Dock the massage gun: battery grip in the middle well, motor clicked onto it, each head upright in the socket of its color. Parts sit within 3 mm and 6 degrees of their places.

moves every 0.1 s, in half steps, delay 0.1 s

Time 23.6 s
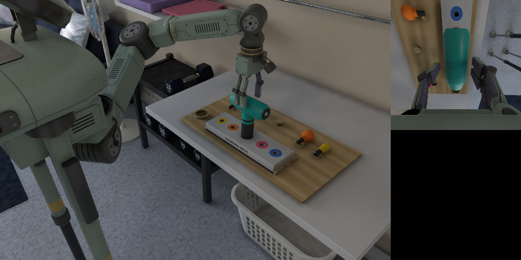C536 R536630478500600501423501436069e452591501

R528468504502474502500
R534484504502468502500
R542496506500464500500
R546508505500462498500
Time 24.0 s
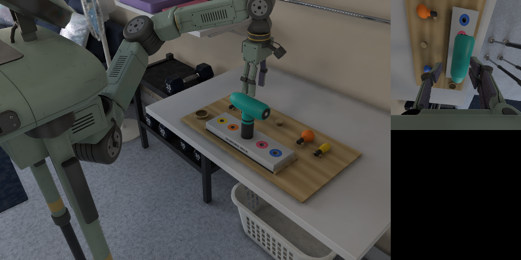C536 R542624479499600501437500422060e459588496

R550518505500460500500
R554526503502460500500
R556532503502460500500
R558538503502460498500
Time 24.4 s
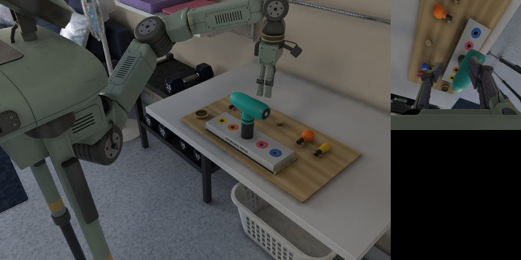C536 R551627480498600501458500409060e466588493

R558544503500460498500
R558548501500460500500
R556550501500462500500
R556552499502460500500
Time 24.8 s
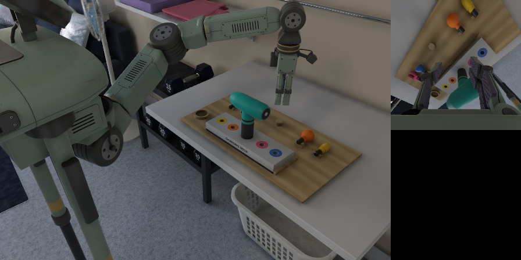C536 R563636481498600500486500401060e476593489

R552552499502460498500
R550550497500460498500
R548550497500462498500
R546550495500462500500
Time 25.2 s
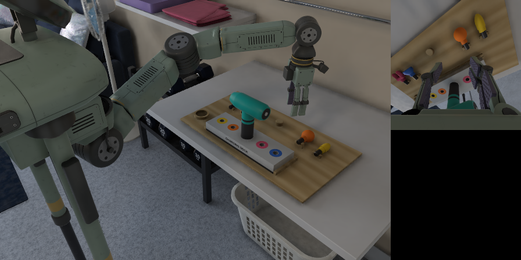C536 R574647481498600500515500401060e486599484

R540548496500462500500
R538546496500460500500
R534542496500462498500
R530536496502466498500
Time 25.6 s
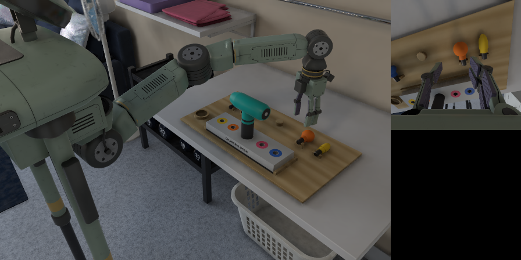C536 R584658480497600499545500411060e497607476

R524530497502470498500
R516524497500476500500
R508516500
R504508500500496500500
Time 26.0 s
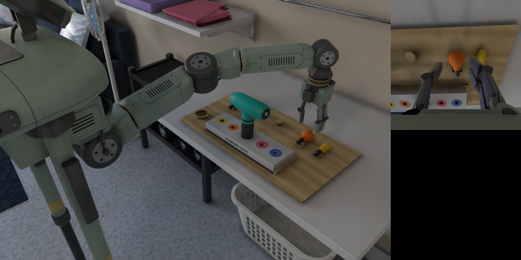C536 R588663479498600499561500421060e500610473

hold
R500502498
hold
hold
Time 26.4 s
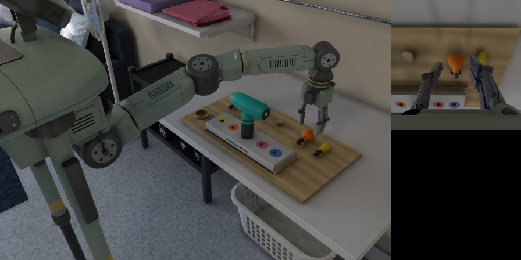C536 R589665479498600499563500422060e500611473

hold
R500518498
R500536498
R498548500
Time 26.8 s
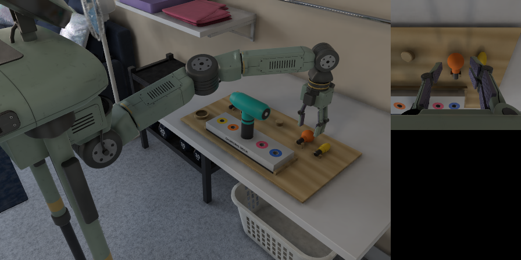C536 R589667479498600499563500422060e500611473

R500542500500500498460
R500528500500500498460
R500514500500500500460
R500504500500500500460
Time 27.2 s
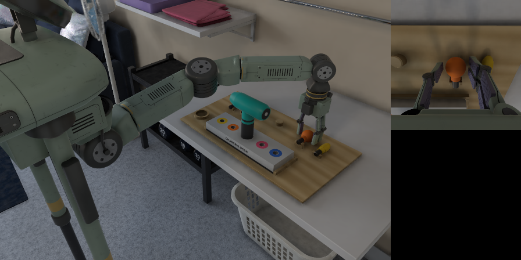C536 R589674479499600499563500422053e499614476

R500502500500500500460
R500500500500500500460
hold
R500500500
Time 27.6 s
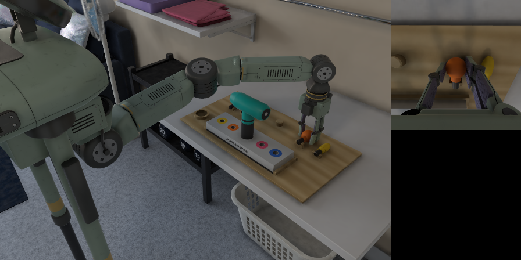C536 R589675479498600499563500422040e499615476

hold
hold
R500488500
R500476500
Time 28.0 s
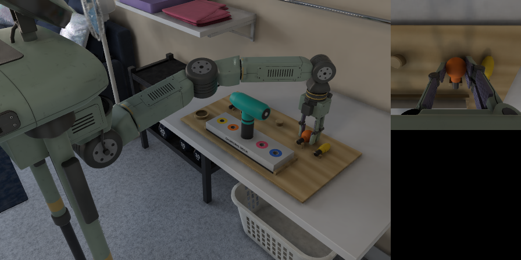C536 R589675479498600499563500422039e499615476

R500462500504504494500
R498456502507508490500
R489450515511512483500
R476452527511514481500
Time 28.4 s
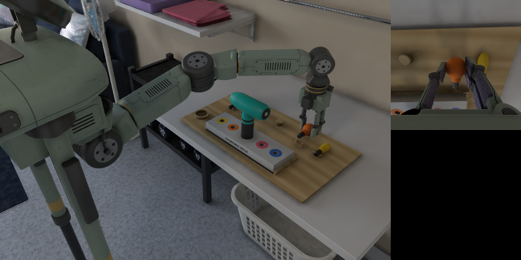C536 R588667479503600503560500420039e497610477

R462456542513516477500
R451460551515520475500
R441462555514520471500e384476581
R435466558512520471500e376492577
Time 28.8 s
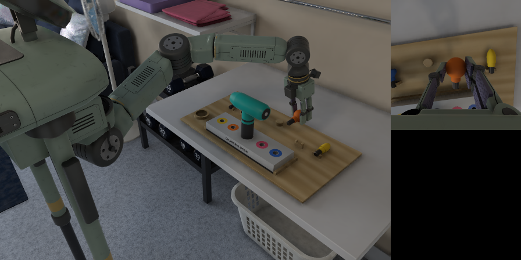C536 R580658488521597512549500413039e480600490

R429470562512522471500e368512574
R424472564512522469500e362528568
R421478561510520469500e357536556
R419482559510520467500e350536543
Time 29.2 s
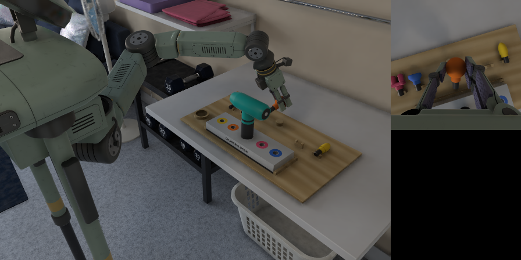C536 R562651502547587516533499406039e444604508

R421488547508520467500
R418494541506520468500
R419500529506520468500
R423508516506520468500
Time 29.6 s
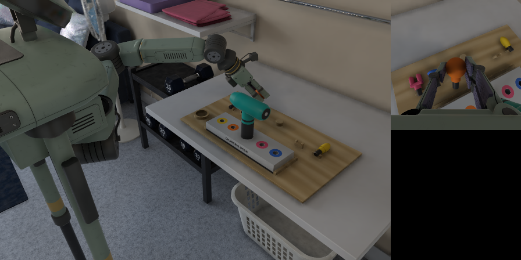C536 R545649510568572512519499402039e414615511

R428514502506518466500
R431518492504518466500
R437520480504518466500
R442520471504518464500
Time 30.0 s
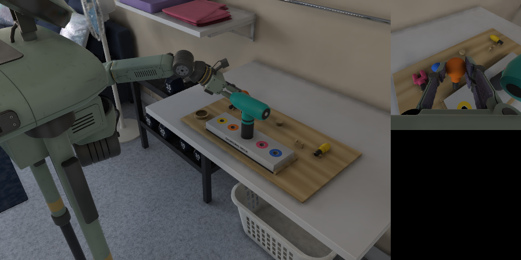C536 R533652509583555506508500400039e395629508

R450520465502516464500
R460518460498516464500
R472512458496516466500
R482508459496516464500
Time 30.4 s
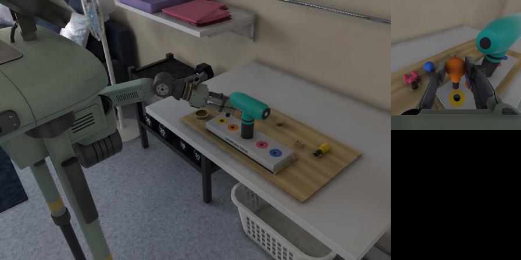C536 R523655502595531497496501400039e377651496

R494504462496514466500
R504502466494512470500
R510506469493510476500
R513508477495508480500
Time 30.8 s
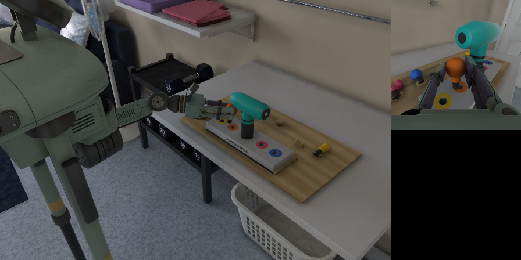C536 R522656494599508487487499401039e375673485

R509510489497504488500
R504508498
hold
hold
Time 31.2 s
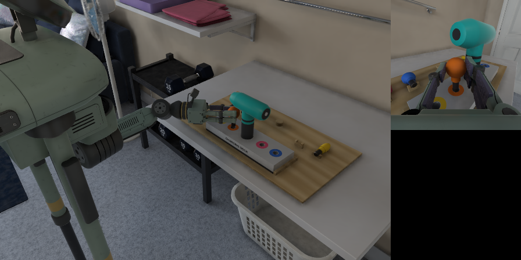C536 R523658492599501485485498401039e380684479

hold
R500502500
R500506498500502500500
R500510498
R500510500
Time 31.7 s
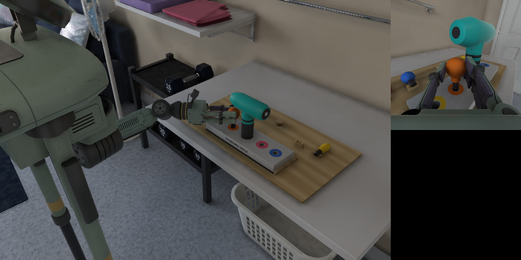C536 R523658492599501484484498401039e380685478

R500510502
R500512500
R500512500
R500510500
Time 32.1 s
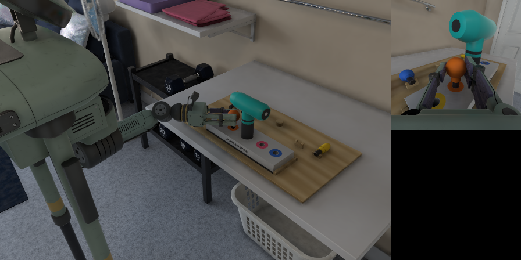C536 R523661492599501484484498401039e380686477

R500510500
R500510500
R500510500
R500510500
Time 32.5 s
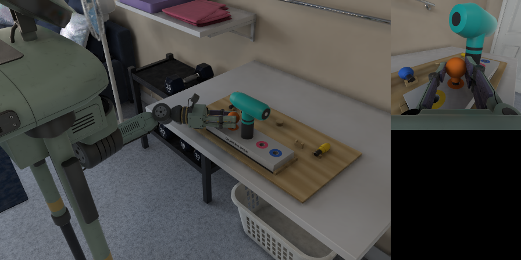C536 R523663492599501484484498401039e380688475

R500512500
R500512500
R500508500
hold
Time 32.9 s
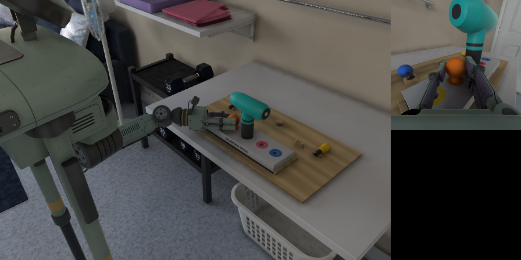C536 R523665492599500484484498401039e380690474

hold
R500500500500500500500
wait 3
R500500500500500500510
R500500500500500500509
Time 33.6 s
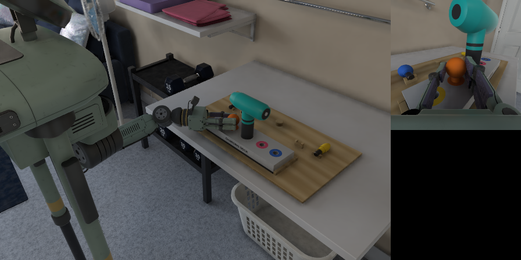C536 R523665492599500484484498401040e380690474

hold
hold
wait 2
R490500503
R480500503500500502500
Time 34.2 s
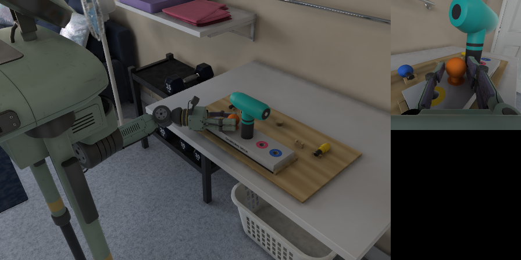C536 R523665492599500484484498401049e380690473

R468498506502500506500
R462496506503500512500
R464496506503500516500
R472498508503500522500
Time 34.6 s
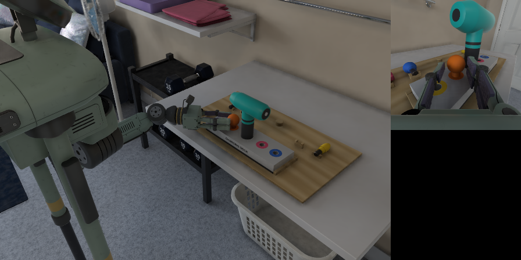C536 R518665493599505484484499401049e375686472

R481494513503498526500
R487490521506492530514
R495488526506488530500
R502486532504486532500
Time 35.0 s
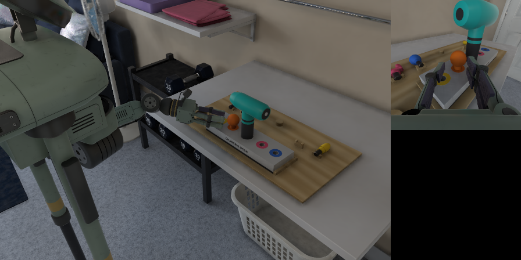C536 R513664496597523487487499401049e368669480

R506486540502482534500
R510486543502480534500
R515488545500480534500
R519490547500480534500
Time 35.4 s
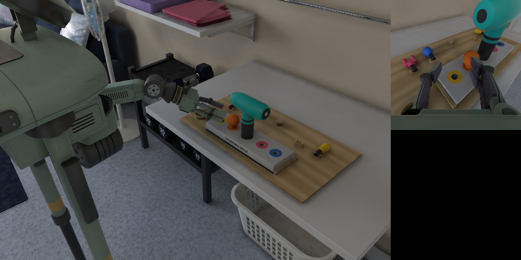C536 R514661503589545498499499400063e370642492

R523494547498480534500
R527496549498478534500
R529498548496478532500
R529498550496478532500
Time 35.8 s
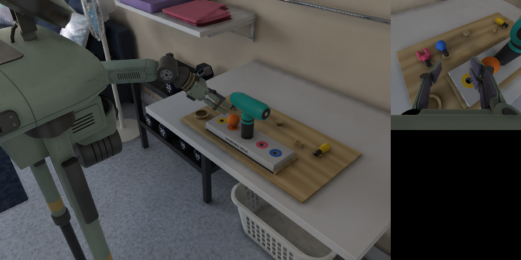C536 R518659513575566509513499401063e382622501

R529502548494480532500
R531502546494480534500
R531504546492480535500
R529504544490478533500
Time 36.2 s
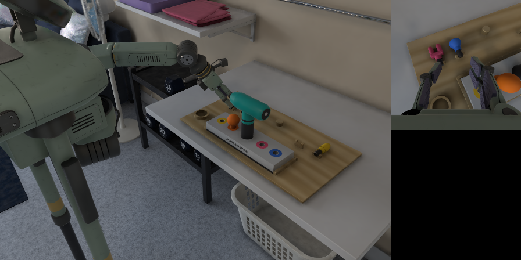C536 R525660523555582515528499404063e400608507

R526506543490478533500
R526508541488480533500
R526508539488480531500
R524508539486480531500
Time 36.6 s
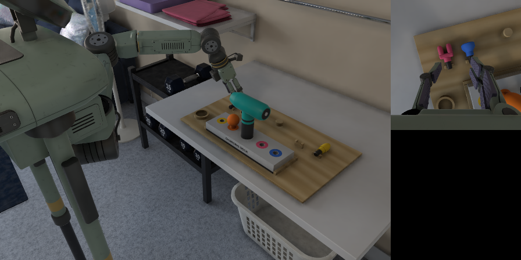C536 R530661532532593514542499409063e421602509

R522508533486482531500
R520510531484482531500
R518510527485482527500
R513510523485482525500
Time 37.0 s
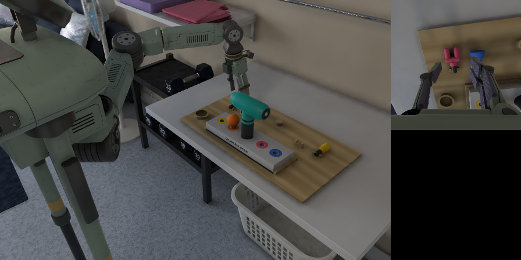C536 R535663540507600504556500417063e448604507

R509508518487486519500
R507506514489490515500
R505506510494494508500
R502506502
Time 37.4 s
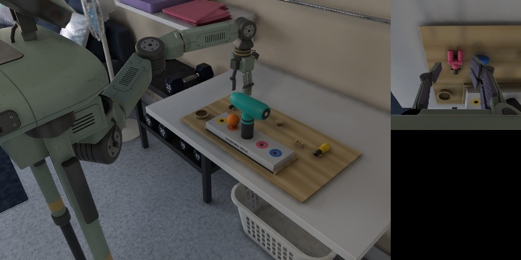C536 R537664543495600495563499422063e460608504

R500504500
R500502500502500500500
R500500502
hold
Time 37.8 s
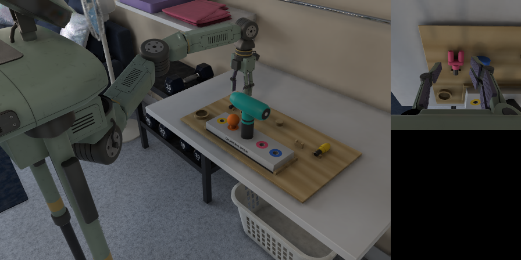C536 R537665544493600495563500423063e462609504

hold
hold
R500520498
R500542498500502500497
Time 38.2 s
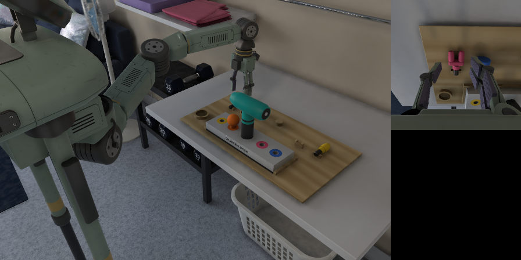C536 R537665544494600495563500423063e462609504

R500554500
R500548500500500500460
R500532500500500500460
R500516500500500500460
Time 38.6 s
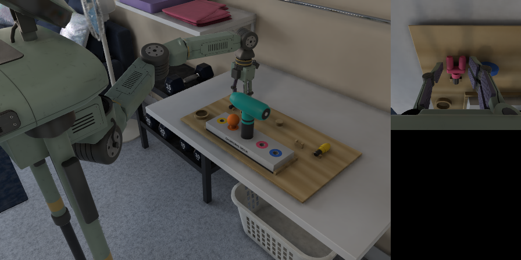C536 R537675543493600495563500422053e461613505

R500506500500500500460
R500502500500500500490
R500502500500500500490
R500502500500500500490
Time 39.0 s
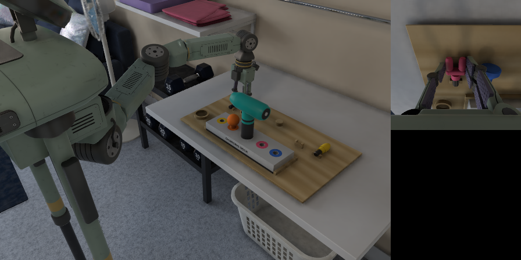C536 R537676544493600495563500422043e461614506

hold
hold
R502490500
R502478500
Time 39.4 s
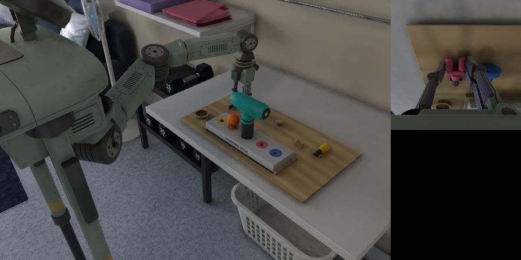C536 R537676544493600495563500422043e461613505

R500462500502500498500
R500454498504498494500
R509452487507498490500
R520452473509496487500
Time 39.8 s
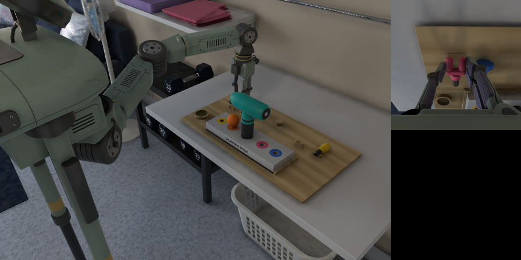C536 R537668543496600497563500423043e459610505

R532454458511496487500
R537458448511496485500
R545460437513496481500
R550462429515496479500
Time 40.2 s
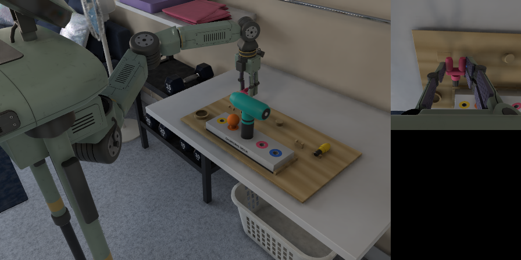C536 R546658532508599507566500425043e453601505

R552466421515496479500e492486498
R555466415517496479500e498506502
R557470411519496477500e506510502
R559472409521496475500e516506497
